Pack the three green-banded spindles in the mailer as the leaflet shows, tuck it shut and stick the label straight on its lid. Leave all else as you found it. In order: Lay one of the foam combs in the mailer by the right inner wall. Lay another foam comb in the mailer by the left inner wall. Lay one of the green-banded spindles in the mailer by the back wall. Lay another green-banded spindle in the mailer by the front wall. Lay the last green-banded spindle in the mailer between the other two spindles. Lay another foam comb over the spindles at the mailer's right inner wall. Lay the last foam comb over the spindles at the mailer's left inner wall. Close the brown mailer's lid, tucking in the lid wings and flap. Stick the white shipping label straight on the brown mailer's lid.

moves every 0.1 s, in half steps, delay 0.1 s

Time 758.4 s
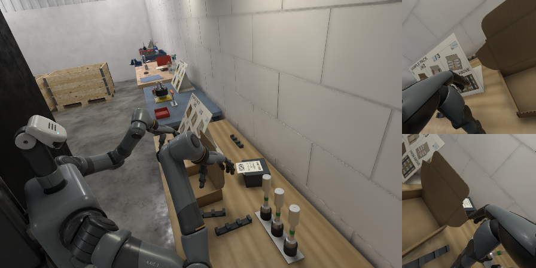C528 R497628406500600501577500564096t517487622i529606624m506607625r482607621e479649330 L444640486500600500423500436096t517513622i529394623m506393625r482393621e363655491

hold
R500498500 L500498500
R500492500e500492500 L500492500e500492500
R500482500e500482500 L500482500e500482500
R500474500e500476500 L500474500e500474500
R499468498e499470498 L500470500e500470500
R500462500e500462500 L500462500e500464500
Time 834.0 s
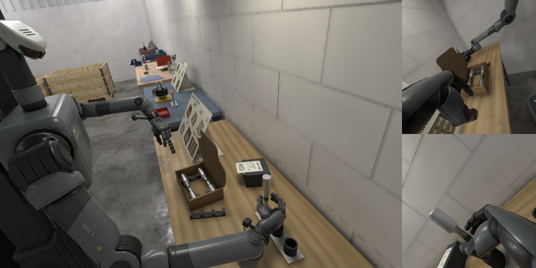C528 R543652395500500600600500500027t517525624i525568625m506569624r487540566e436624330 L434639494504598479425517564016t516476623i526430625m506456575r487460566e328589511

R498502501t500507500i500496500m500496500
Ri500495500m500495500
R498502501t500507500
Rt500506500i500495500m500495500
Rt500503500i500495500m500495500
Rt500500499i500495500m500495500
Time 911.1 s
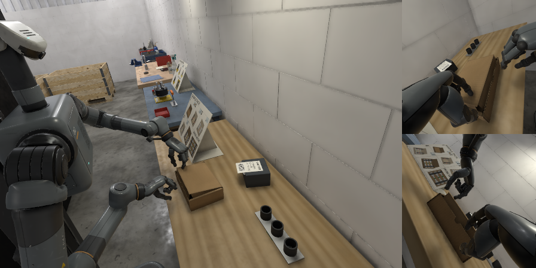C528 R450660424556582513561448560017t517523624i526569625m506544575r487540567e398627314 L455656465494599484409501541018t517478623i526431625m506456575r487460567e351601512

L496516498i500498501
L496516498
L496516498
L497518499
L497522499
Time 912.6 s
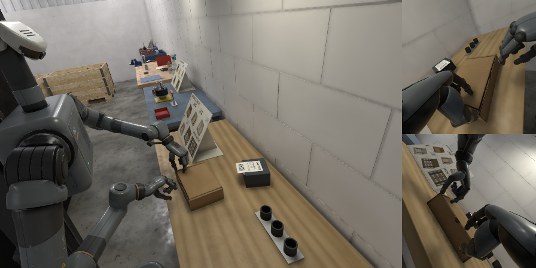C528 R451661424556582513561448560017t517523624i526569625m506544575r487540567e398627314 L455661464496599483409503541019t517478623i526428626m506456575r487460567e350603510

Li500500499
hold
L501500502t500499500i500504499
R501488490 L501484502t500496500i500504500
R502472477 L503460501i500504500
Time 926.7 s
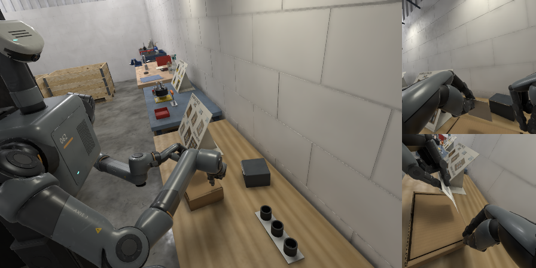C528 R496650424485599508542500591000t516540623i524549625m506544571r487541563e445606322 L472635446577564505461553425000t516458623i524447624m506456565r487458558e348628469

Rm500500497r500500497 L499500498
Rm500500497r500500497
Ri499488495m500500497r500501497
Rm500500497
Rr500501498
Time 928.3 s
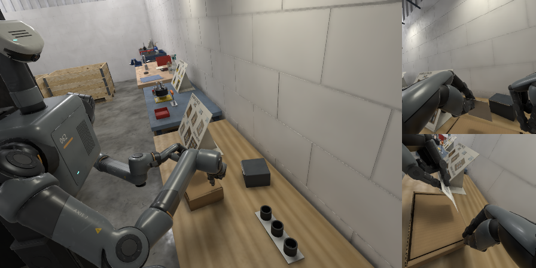C528 R496650423485599508542499591000t514540623i524548624m506544570r487541562e445606322 L472635446577564505461553425000t516458623i524447624m506456565r487458558e348628469

Rt503507498i500495498
Rm500501500r500501500
Rt502502500i500501501m500500501r500500501
Rm500500502r500499502
Rm500500503r500499503
Rt502505498i500498499
Rt502506498i500497499m500500501
Rt502505498i500498499
Rt502505499
Rt503507498i500496498m500500499r500500499
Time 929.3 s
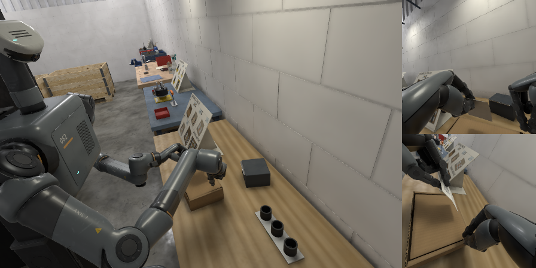C528 R496650423485599508542499591000t515540623i524548624m506544573r487540565e445606322 L472635446577564505461553425000t516458623i524447624m506456565r487458558e348628469

Rt502504499i500499500
Rt502503499i500501500
Rm500500501r500500501
Rt503507498i500497499m500500501r500500501
Rt502506499i500499500r500500499
Ri500499500r500500499
Rt503509498i500494498m500500498r500500498
Rt503507498i500495498m500500497r500501498
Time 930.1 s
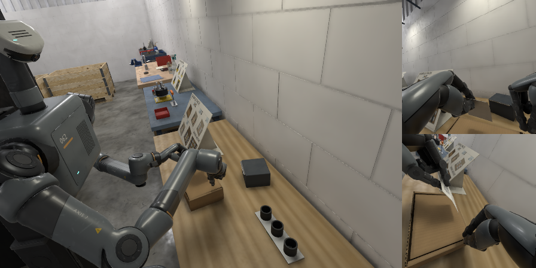C528 R496650423485599508542499591000t515540624i524549625m506544573r487540564e445606322 L472635446577564505461553425000t516458623i524447624m506456565r487458558e348628469

Rt502505498
Rt502505498m500500499
Rt503512496i499488495m500500498r500500498
Rt503513495i499487494m500500497r500500497 L500502500499498498500
Ri499488495m500500497 L504520502494498499500
Rt504512496m500500497r500501497 L508540502492498498500
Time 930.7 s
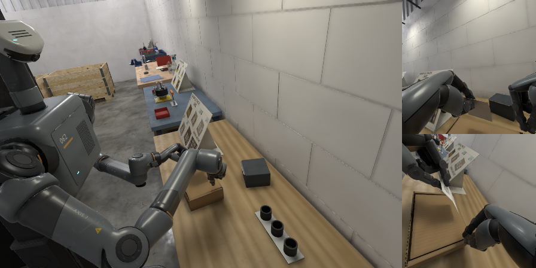C528 R496650424485599508542499591000t514542623i524548624m506544569r487541561e445606322 L472635446577563506462553425000t516458623i524447624m506456565r487458558e348628469

Rm500500497 L506548501492498498500
Rt504507498i500492497r500501498 L497548499494498499500
Rt504504499i500497499m500501500r500500501 L484544494497498499500
Rm500500503r500499503 L476544490
Rt503505499m500500504r500499504 L474544491
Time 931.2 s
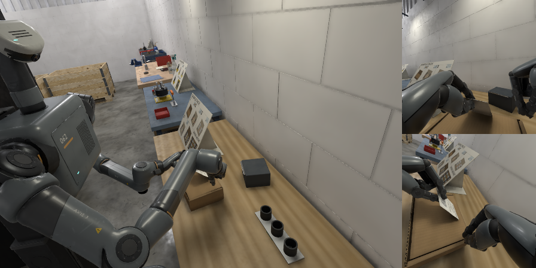C528 R496650424485599508542500591000t514541623i524548624m506544565r487542558e445606322 L472647446578563503464549421000t517458623i524447624m506456565r487458558e348628468

Rt503507498i500494498r500499502 L477544491
Rm500500501 L484542494
Rt503506498i500495498 L491536497
Rm500500501 L496520498
Rt503506498
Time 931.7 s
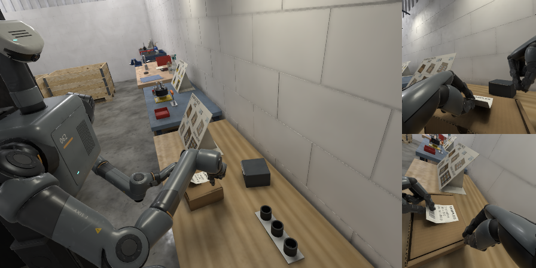C528 R496650424485599508542500591000t515541623i524549624m506544569r487541561e445606322 L467658443578563504464549421000t517458623i524447624m506456565r487458558e346627468

Rt504513496i499488495m500500499r500501499 L500500500
Rm500500497r500501498
Rr500500497
Rt503503499i500497499m500500498r500500499
Rt503500500i500501500m500500502r500499502
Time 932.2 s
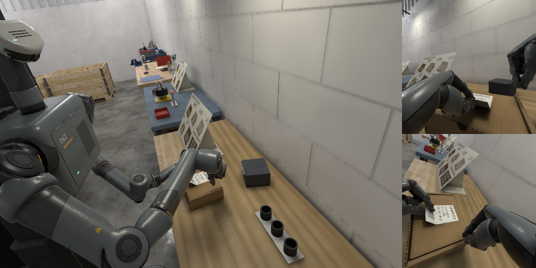C528 R496650424485599508542499591000t514542623i524548624m506544567r487542559e445606322 L467659443578563503464549421000t517458623i524447624m506456565r487458558e346627469

Rt503501500i500499500m500500504r500499504
Rt503505499i500496499m500500504r500499504
Rt503505499i500497499m500500503
Rt503505498 Li500505498m500500501r500500501
Rt503504499i500498499
Rt503505499i500496499r500500501
Rt503507498i500494498m500500499r500500499
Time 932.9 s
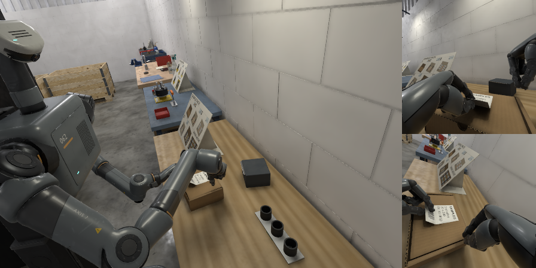C528 R496650424485599508542499591000t515540623i524548624m506544571r487540563e445606322 L467659443578563503464549421000t516458623i524448624m506456566r487458558e346627469

Rt502502499i500501500m500499500r500501500
Rt503504499i500497499m500500501r500500501
Rt503505498i500496498m500500501r500500501
Rt503505499i500497499
Rt503511496i499491496m500500498r500500499
R497502509t504513496i499488495m500500497r500500497
R490510536m500500497
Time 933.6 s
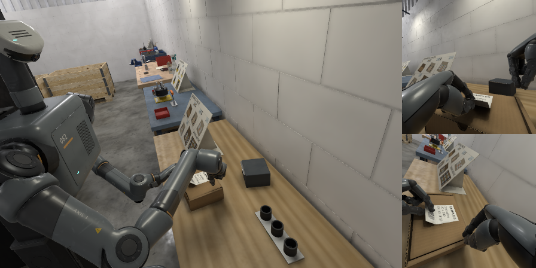C528 R496650424485599508542499591000t515541623i524549624m506544572r487541564e445606322 L467659443578563503464549421000t516458623i524448624m506456566r487458559e346627469

R485518563t504512496m500500497r500500497
R480526581501500502500t504508498i500493497m500500497r500500497
R481530583t504506499i500494498r500501498
R482532567500500500500t504506498
R485532546t504507497i500493497
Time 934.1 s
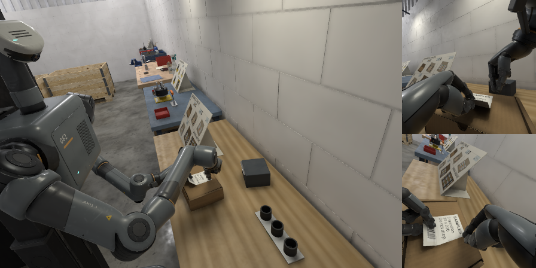C528 R491655440484598508542500591000t514542623i524549624m506544567r487541559e446608336 L467659443578563503464549421000t517458623i524448624m506456566r487458559e346627468

R492530524t503502499i500497499m500500501r500500501
R497524509t503507498i499493497m500500503r500500502
Rt504513496i499488495m500501500r500501500
R498520501t504513496m500501498r500501498 Lt503496499
Rt504511497i499491496m500500497 Lt503495498i499507497m500500499
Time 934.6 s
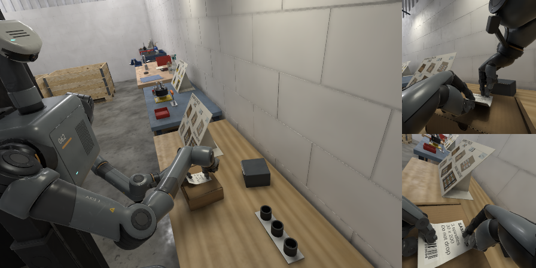C528 R489660447485598508542499591000t514541623i524548624m506544568r487541560e445609342 L466659443578563504464549421000t516458623i524448624m506456566r487458559e346627469

Rt503499500i500503501m500499500r500499501 Lm500500498r500500499
R500520500m500499504r500498504 L501502502t503496499i500505498m500500499
Rt504509497i499493497r500499504 Lt503495499i499506498
Rt505514496i499487495m500501500r500501500 Li500505498
R492518498m500500497r500500497 Lt503496499
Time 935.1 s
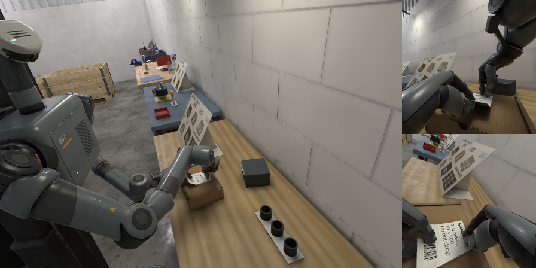C528 R489660447485599508542499591000t514540623i524549624m506543569r487541562e445609342 L466659443578563503464549421000t516458623i524448624m506456565r487458558e346627469

R483516492m500500497r500500497 Lr500500501
R472514490t504501500i500501500m500500498r500501498 Lm500500501
R462512487i500501500m500500502r500500502
R464514486t505504499i500493497m500500504r500499503 L500498500
R474518486t505510497i499486494m500500501r500500501
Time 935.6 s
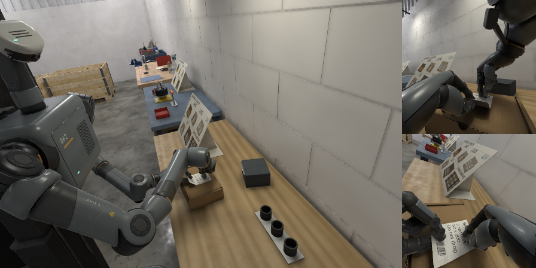C528 R484660446485598508542499591000t513545622i524551625m506544566r487542559e443612339 L467659443578563503464549421000t517458623i524448624m506456566r487458558e346627469

R482518491m500501498r500501498
Rm500500497
Rm500500497r500501497
Rt505506498i499488495m500500497
hold
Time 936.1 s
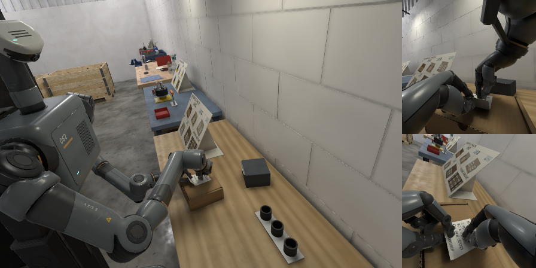C528 R481661445485598509542499591000t513547621i524549624m506544566r487542558e441613336 L467659443578563503464549421000t517459623i524448624m506456566r487458559e346627469

Ri499489495
Rt505504499i499491496
Rm500500501 Lt501498499i500502499
R494518494t505507498i499488495m500500501 L500498500t501500500i500501500
Rm500500499 L500496500t500501500i500499500
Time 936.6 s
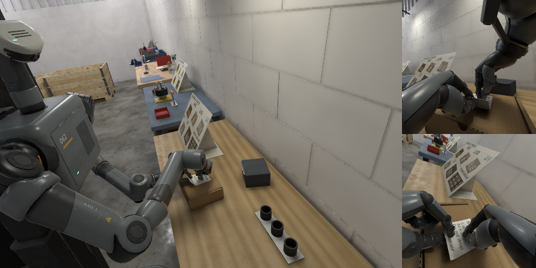C528 R481661445485598509542499591000t513547621i524549624m506545565r486543557e441613336 L467659443578563503464549421000t517459623i524448624m506456566r487458559e346627469

L500494500t500502500i500498500
Rt505503499i499492496m500500499 Lt500502500i500497500
Rt505501500i500494497m500500501r500500501 Lt501502500i500496500
Rt505504499i499490496m500499502r500499501 L499496498t502507500i501494500m500500503r500501503
Rt506507498i499488495m500500501 L496498498t502508500m500500506r500501505
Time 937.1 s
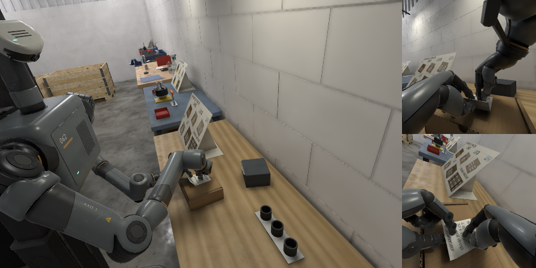C528 R481661445485598509542499591000t512547621i524549624m506545564r486543558e441613336 L467658444578563504464549421000t515462623i524444624m506456566r487458559e346627469

Rr500500499 L492498496t503508500i500496501m500500506r500502506
Rt505503500i499492497m500500499 L490496492t504507500m500500505r500501505
Rt505505498i499491496r500501500 L490496492m500500503
Rt505503499i499493497m500499500 Lm500500502
Rt505499501i500497499m500500503r500499503 L494496492t504503500r500500501
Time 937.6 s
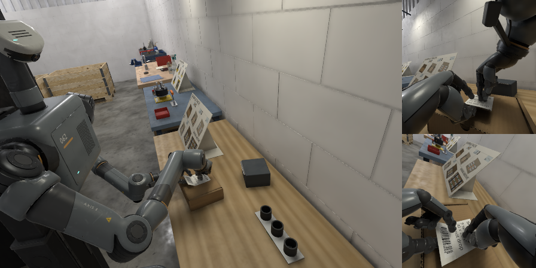C528 R481661445485598508542499591000t513546622i524548624m506545564r486543557e441613336 L465659444578563504464550421006t515470623i525439625m506456574r487460566e345626469

Rt505507498i499489496m500500502r500499502 Lt504503501m500500501
Rm500501500r500499500 Lt504503501
Rt505502500i500494498m500500499r500500499
Rt505504499i499493497m500499500 Lt504502501
Rt505503499i500493497m500499500
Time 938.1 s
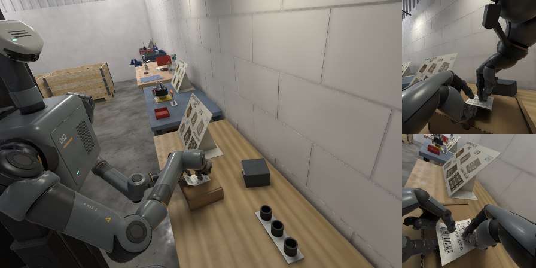C528 R481661444485598508542499591000t513547621i524549624m506545566r487542559e441613336 L465658443578563504464550421006t517470623i525439625m506456575r487460567e345626469

Rt505500500i500495498m500500502r500500501
Rt505506498i499490496m500500501
Rt505507498i499488495m500500499r500501500
R498520494r500501498 Lt501502501
R499522496t504497502i500500499m500500499r500500499 L500500500
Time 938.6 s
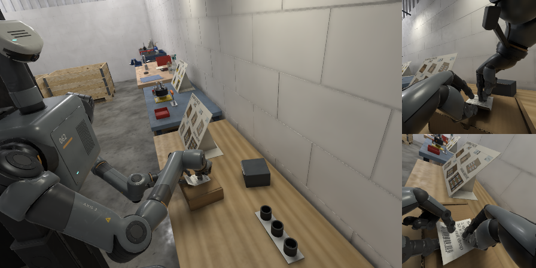C528 R481661444485598508542499591000t512547621i523547624m506544566r487542559e441613336 L465658443578563504464549421005t518469624i525439625m506456575r487460567e345626469

R499524496t504495502i500503501m500500504r500499503 L498500501
Rt504494502i500503501m500500506r500498506 L497500502e498496511
Rt504497501i500501500m500500506r500499506 L491500501t500500499
Rt504504500i499492497m500500502r500500502 L487498499t500499499
Rt504506499i499490496m500500498r500501498 L482496498t499498499
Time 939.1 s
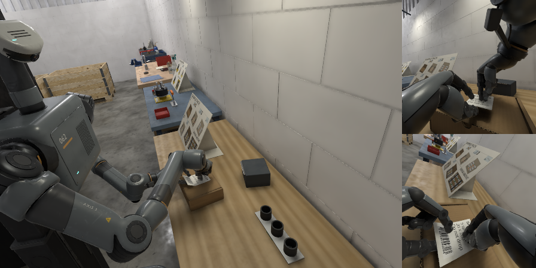C528 R481661445485598509542499591000t513545621i524549624m506544572r487541564e441613337 L464658443578563504464549421008t519472625i525439625m506456575r487460567e345626470

R496526493t504502500i500496498m500500497r500500497 L475492495t499497499
Rt504496502i500502501m500500499r500500499 L472492495
Rt505502499i500494497m500500501r500499501 L482496495t499498500
Rt505507498i499488495m500500499r500500499 L489498495t499499500
Rm500500497r500500497 L496500498
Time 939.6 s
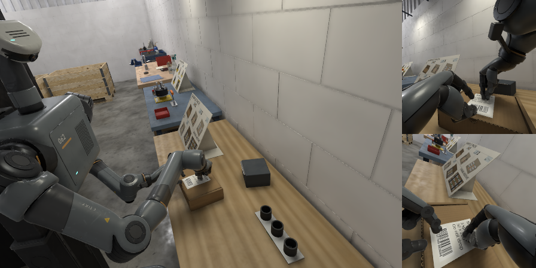C528 R481661444485598509542498591000t513547621i524549624m506544570r487541562e441613337 L458656441578563504464549421005t517469624i525439625m506456575r487460567e341624470

hold
R499524496t505506498m500500497r500501497
Rt505503499i499493497m500500497
Rm500500498
Rt505504499i499492497
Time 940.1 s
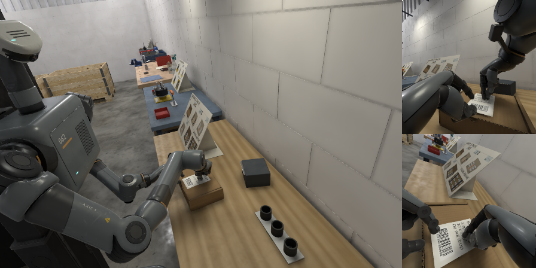C528 R481661444485598509542499591000t513547621i524548624m506544565r487542558e441613336 L457656441578563504464549421004t517468624i525439625m506456575r487460567e340623470

Rt505506498i499490495
Ri499490496m500500499
Rt505505499i499492496 L505502504
Rt505507498i499490495r500501499 L507504503
Rt505504499i499492497
Rt505507498i499490496
Rm500500499
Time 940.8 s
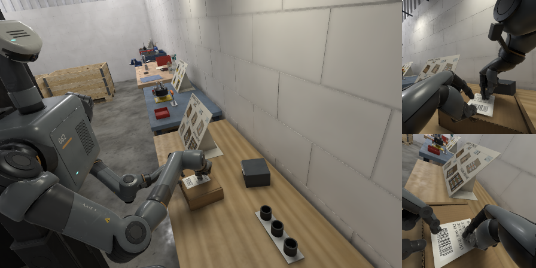C528 R481661444485598509542499591000t513547621i524548624m506545565r486543557e441613336 L458656441578563504464549421004t517468624i525439625m506456575r487460567e340623470

Rt505501500i500495498 L502500503t500501500i500499500
R501522497t504493502i500504501m500499504r500498504 L488486511t500507500i501493500
R499518496m500499507r500498506 L471468522t500512500i501488500
R483518489t504497502i500499500m500499507r500498507 L468454543t500516500i502484500
R467518483t505502500i500495498r500499503 L475444567i501488500
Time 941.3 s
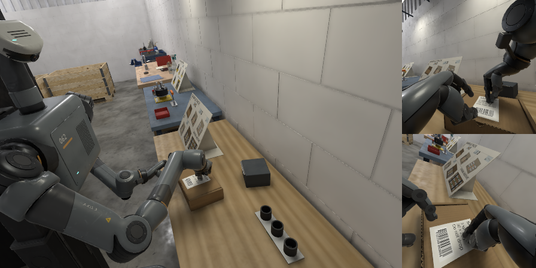C528 R481661445485598509542499591000t513546621i524548624m506544568r487541560e441613337 L454653443578563503464549421013t517474624i525433625m506456575r487460567e337621472

R457518478t505504500i499492497m500500499r500500499 L482440582
R454518478t505505499i499490496m500500497r500500497 L489440587t500503500
R458518487t505506498i499489495 L494446581
R461516500t505495502i500501500m500500497r500501498 L498456569
R468516514t505493503i500503501m500500501r500500501 L498468552e491458533
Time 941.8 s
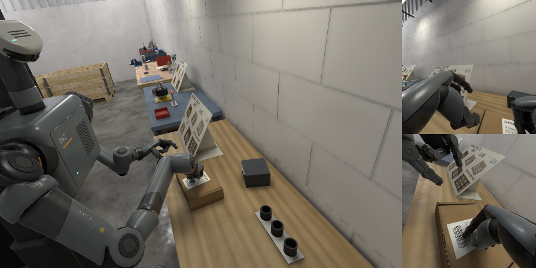C528 R471661441485599509542498591000t512548620i523547624m506544569r487540561e437616331 L449636466578563503463549421031t517486624i526421625m506456575r487460567e327604486

R478516529t506506498i499490495m500500499r500501500 L499478534
R500516532m500500498r500501499 L501488519
R523514528i499489495r500500497 L501498509
R543514524m500500497r500501497 L502502506
R551512519m500500497
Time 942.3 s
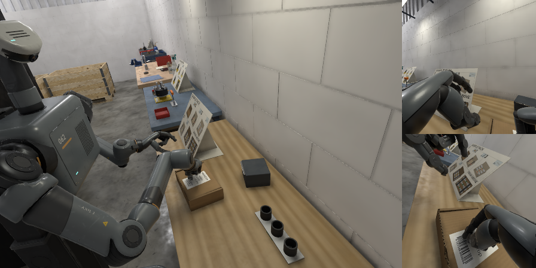C528 R471661448484598508542499591000t512546621i523545623m506544567r487541559e437617337 L448631472578563503464549421031t517486624i526421625m506456575r487460567e325597491

R555512514r500501498 L504502499
R555510511m500501498 L504502499
R550510510
R542510508
R527510504
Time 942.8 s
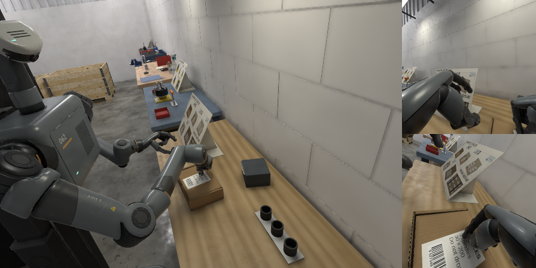C528 R483660453484598508542500591000t513547621i523545623m506545564r486542557e443612345 L448631472578563504464549421031t517486624i526421625m506456575r487460567e325597491

hold
hold
R507484496i499492496
R507458488t505501500i500499499m500500502r500500501
R503438462t502484503i502516503m500500506r500499505
